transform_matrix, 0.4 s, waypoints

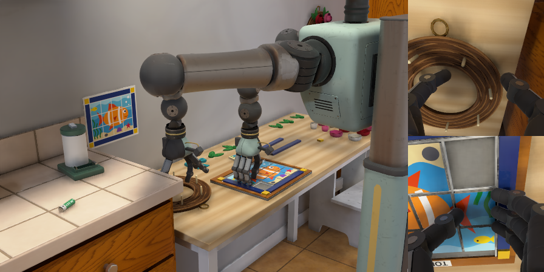R 362 94 753, 0 0 -100, -13 99 0, 32, tips 0 -24 145, 23 26 147, 0 26 147, -23 26 146. L 380 385 821, 1 -2 -100, -12 99 -2, 60, tips 0 39 145, 23 -101 131, 0 -38 147, -23 -102 129. Base. Camera -686 1192 1410, 72 -62 -32, -66 -75 -3
right matrix: -0.991 -0.131 0.004 0.362 -0.131 0.991 0.000 0.094 -0.004 -0.001 -1.000 0.753; gripper: 0.032; thumb: 0.000 -0.024 0.145; index: 0.023 0.026 0.147; middle: 0.000 0.026 0.147; ring: -0.023 0.026 0.146
left matrix: -0.993 -0.115 0.009 0.380 -0.116 0.993 -0.016 0.385 -0.007 -0.017 -1.000 0.821; gripper: 0.060; thumb: 0.000 0.039 0.145; index: 0.023 -0.101 0.131; middle: 0.000 -0.038 0.147; ring: -0.023 -0.102 0.129
base: 0.000 0.000 0.000

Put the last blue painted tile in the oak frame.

right matrix: -0.993 -0.122 0.004 0.369 -0.122 0.993 -0.001 0.089 -0.004 -0.002 -1.000 0.788; gripper: 0.039; thumb: 0.000 -0.030 0.145; index: 0.023 0.027 0.146; middle: 0.000 0.027 0.146; ring: -0.023 0.028 0.146
left matrix: -0.993 -0.115 0.009 0.380 -0.115 0.993 -0.016 0.385 -0.007 -0.017 -1.000 0.821; thumb: 0.000 0.040 0.145; index: 0.023 -0.103 0.128
